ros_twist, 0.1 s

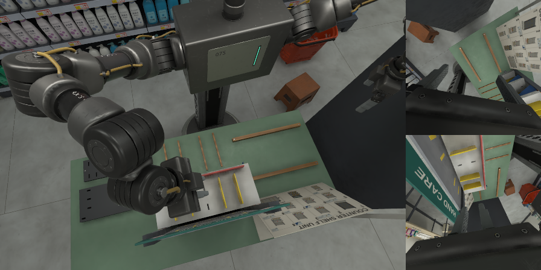R 526 -243 602, 2 45 -89, -100 5 0, 25. L 381 380 508, 0 0 -100, 71 -70 0, 110. Base. Camera 586 -252 1109, -35 9 -93, 28 96 -1

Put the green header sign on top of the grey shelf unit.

finished: true
